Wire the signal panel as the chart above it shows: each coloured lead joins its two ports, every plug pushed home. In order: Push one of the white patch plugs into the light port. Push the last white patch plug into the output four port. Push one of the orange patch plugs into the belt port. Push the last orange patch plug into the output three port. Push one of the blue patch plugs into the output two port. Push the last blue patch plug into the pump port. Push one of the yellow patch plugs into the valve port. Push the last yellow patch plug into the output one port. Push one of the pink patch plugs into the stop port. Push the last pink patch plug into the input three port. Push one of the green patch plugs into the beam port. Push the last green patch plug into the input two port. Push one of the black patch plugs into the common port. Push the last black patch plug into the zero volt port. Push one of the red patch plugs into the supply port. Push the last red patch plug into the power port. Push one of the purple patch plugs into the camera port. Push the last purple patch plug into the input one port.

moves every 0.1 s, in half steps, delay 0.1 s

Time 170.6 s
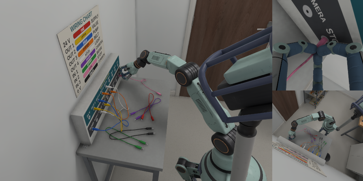C539 R472687522430570516486464592002t500491634i507505629m492506634e563628440

Rt500507496i499499500m508493494
Rt500507496
Rt500506496i500499500m507493494
R502500501t500505497i501501501m506494495
Rt500501497i503502501m502495496
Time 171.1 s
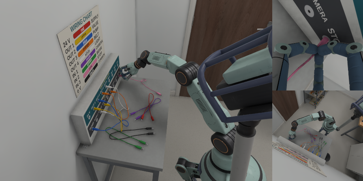C539 R472687521430570516486464592002t500492634i508505630m493508635e564627440

Rt500494499i506503502m496499497
Rt500489500i508504502m492502498
Rt500489501m491503499
Rt500494500
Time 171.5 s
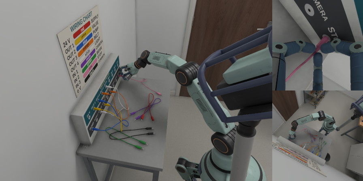C539 R473687521430570516486464592018t500482634i515509632m486508632e564627440

hold
Rm499500500
hold
R503500499
R507498499
R522492495501496498500
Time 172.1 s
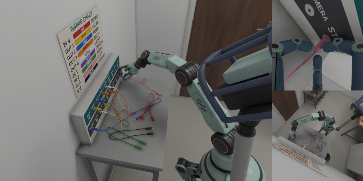C539 R473687521430570516486464592022t500481633i516509632m483510632e564627440

R540486490501490498500
R562480485506470496500
R576478480511450492500
R576482479511440490500
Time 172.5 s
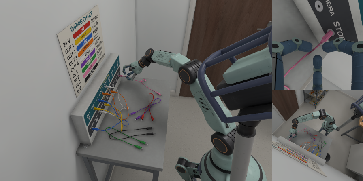C539 R484684519430571508471462588022t500481633i516509632m483510632e570623439

R572486479511436490500
R568492479511434490500
R561494478511434490500
R559498477513434491500
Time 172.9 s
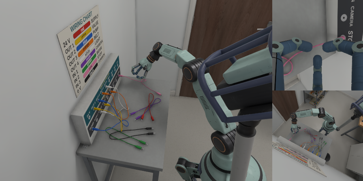C539 R499681513437576483432458560022t500481633i516509632m483510632e573626445

R556500476513436491500
R553502476512436488500
R551504476512434488500
R547508476512434488500
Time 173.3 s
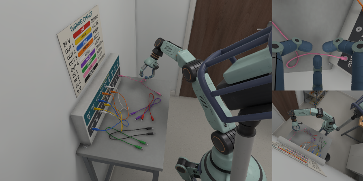C539 R512681508456583465410459517022t500481633i516509632m483510632e573631450

R545508475512434488500
R540510477511436490500
R537510478511436490500
R535512477514434489500
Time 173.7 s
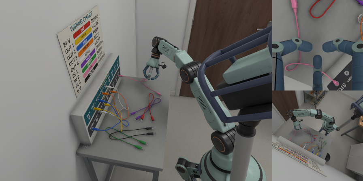C539 R522683502481588457411466470022t500481633i516509632m483510632e571633450

R531514477514436489500
R525516479514436489500
R522518482514438489500
R516518485511450492500
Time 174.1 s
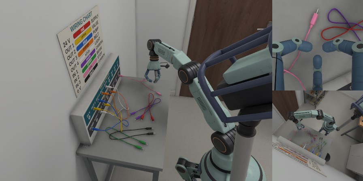C539 R529686498507593464434477428022t500481633i516509632m483510632e567628444

R510516487508464493500
R507512494504480495500
hold
hold
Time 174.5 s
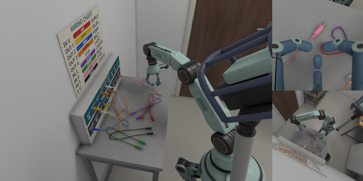C539 R532689496518594471452483414022t500481633i516509632m483510632e566626440

hold
R503522493500486500500
R510546487500474500500
R511554485500472500500
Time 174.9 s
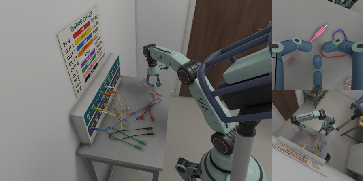C539 R533694495521594473460483410022t500481633i516509632m483510632e566625439

R510552487502476501500
R510540489503486499500
R508530493
R504526497
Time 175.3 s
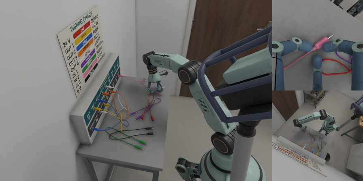C539 R535703492524594476471483406022t500481633i516509632m483510632e566623437

R501526498t500506499i496498500m504498500
R500518500i497498501
R499516502t500505500i498499503m504498500
Rt500504500m504498500
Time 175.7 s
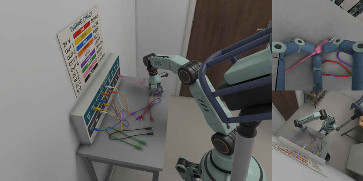C539 R536705492524594476471484406016t500486632i516509630m487508632e566623437

Rt500504500m504498500
R497516501t500504500m504498500
Rt500499500i502501503m501500500
R500514500t500501498i498499501m503498497
R501510498t500504496i495497499m506496495
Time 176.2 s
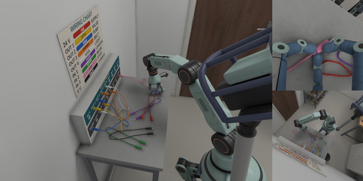C539 R536705492524594476471484406013t500488633i517510629m490507633e566623437

R501502498t500506496i493496499m507495494
R503496499
R504482497i495498500
R504466497t500505497i499500502m507496495
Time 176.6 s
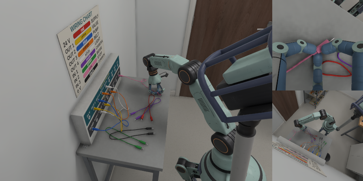C539 R536704492524594476471483406009t500489632i513507628m490506632e566622436

R501454498t500504498i502501503m505496496
R501450498m505495496
R500468500
Ri500500501
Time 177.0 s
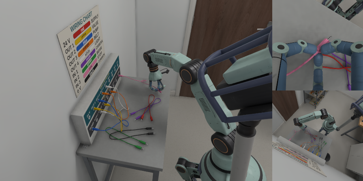C539 R536695491524594476471484406009t500490632i513507630m490507632e568620434

hold
R500500500
R500494500497502501500
R496472503497514501500
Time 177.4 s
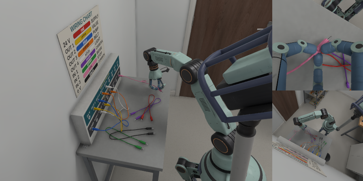C539 R536694491524594476470483406009t500489632i514508630m490507632e568620435

R491450505496530503500i499500500m504494496
R485442504494546504500
R480446506491556505500t500504497i499500499m505493495
R476452509488560506500i498499499
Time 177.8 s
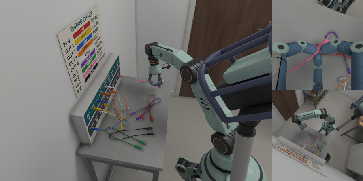C539 R533684492514594468447480418009t500489632i513508630m490506632e569622438

R472456509488562506500t500505496i497498498m506493494
R469462510491562505500t500507496i496497499m509495494
R466464511491562505500i496498499
R463466509490562506500
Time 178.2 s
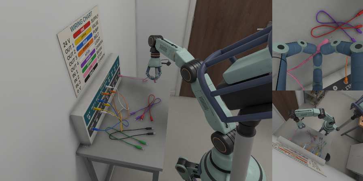C539 R526674494494591460417473452007t500490633i512507628m490506633e571625443

R460470510490562506500
R458472509490562506500t500507495i497498499m509493493
R455476510490562506500
R453480511490562506500
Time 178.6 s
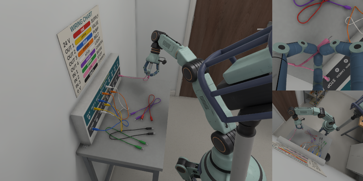C539 R516667496471588462405468497006t500490633i511506628m491507633e573623442

R453482511493562506500
R448486511493562506500
R447488510491562505500
R444492511491562505500
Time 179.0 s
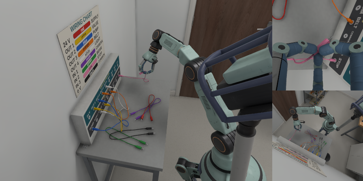C539 R505664499453584474416466542006t500490633i510506628m491506633e574618437

R442494510493562506500
R440498509493562506500
R438504510493562506500
R432508512493562506500
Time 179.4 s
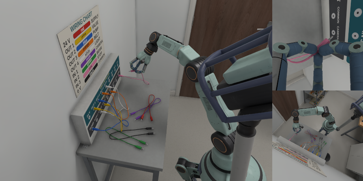C539 R492663502443582494446468577005t500490633i510506627m491506633e572615430

R428510512493560506500
R435510511496542505500
R449508509499522502500
R473506505
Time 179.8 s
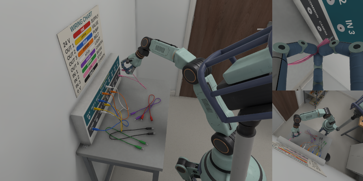C539 R477665505441580511478471593005t500490633i510506627m491506633e567617429

R491502500502502501500t500506496i500500502m507495495
hold
R500500500
hold
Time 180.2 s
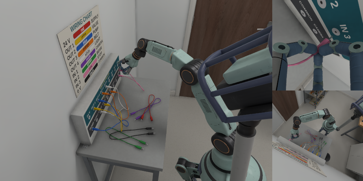C539 R475665505441580513480470593006t500490633i510506628m491507634e566617429

hold
hold
hold
hold
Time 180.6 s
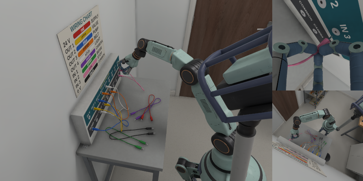C539 R475665505441580513480470593006t500490633i510506628m491507634e566617429

hold
hold
hold
R487494500498502490500
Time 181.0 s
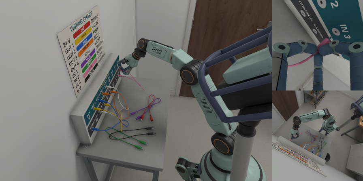C539 R475665505441580513480470593006t500490633i510506628m491507634e566617429

R476490500496502480500
R481500502496502485500
R493506506i499499501m508494494
R499506506i499500501m507494494
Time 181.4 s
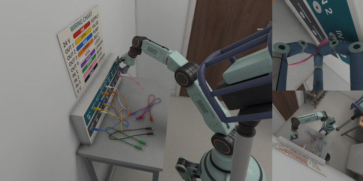C539 R472665505449585512479474594006t500490633i510506628m491507634e561625434

R497506505
R495502502
R492498498
R491498500
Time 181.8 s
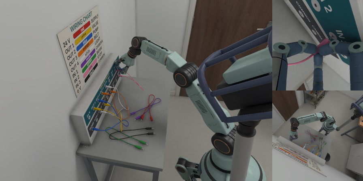C539 R471666506449585512479474594006t500490633i510506628m491507634e560626434

hold
Rt500507496i499499501m509494494
R496500500t500508495i498499500m509494493
Ri497498500m510493492
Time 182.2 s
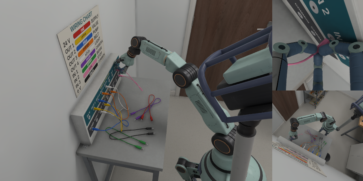C539 R471665506449585512479474594005t500490634i510506628m491506634e559627435

Rt500509494
R497502501502500501500m511493492
R493500501503500508500
R488500503503500517500
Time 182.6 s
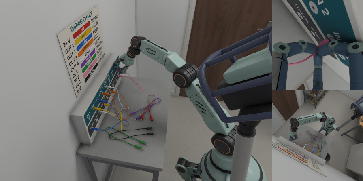C539 R470665506448585513479473594004t500490634i509505628m491506634e560625434

R483500503506500525500t500508495i499499501m510493493
R480500504507500528500t500509494i498499500m511493492
R479500503507500523500m511493491
R478502505505500518500m512493491
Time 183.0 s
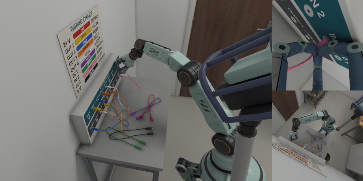C539 R468665507435574515484467593004t500490634i508505628m490506634e564619430

hold
R483500503
R496500500
R505500498
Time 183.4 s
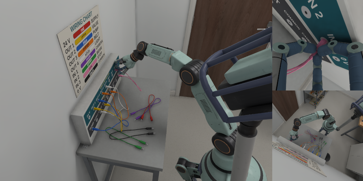C539 R468665507431570516486464592005t500489634i508504628m490505634e566618429

R508500497
hold
Rt500507495i499499500m509493493
Rt500508494i498498499m510492492
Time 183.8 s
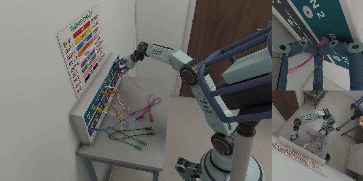C539 R468665507430570516486464592005t500491634i509506629m491507635e566617428

Rt500509494i497498499
Rt500508494i498498499
Rt500502496i501500501m504496494
Rt500494499i505502503m496500497
Rt500490500i507504504m493502498
Rt500491500m492503499
